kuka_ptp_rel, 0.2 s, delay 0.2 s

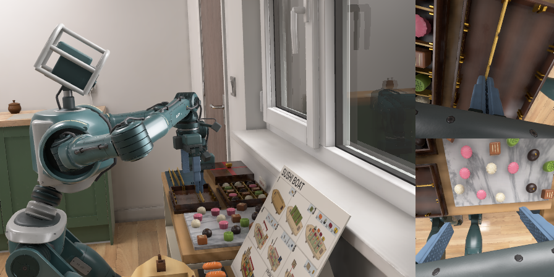R joints 110 56 -90 115 106 -100 51, 391 -228 164, 1 -1 -100, 17 -99 1, 110. L joints 94 18 -95 95 93 -87 -13, 440 23 42, 0 1 -100, -100 -1 0, 1. Torso joints 275. Base. Camera 249 -1777 544, 12 98 -18, 99 -13 -5

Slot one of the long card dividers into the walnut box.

L: PTP_REL {A1 -0.48, A2 0.16, A3 -0.21, A4 0.31, A5 -0.69, A6 0.67, A7 0.17}
L: GRIP(0.0)
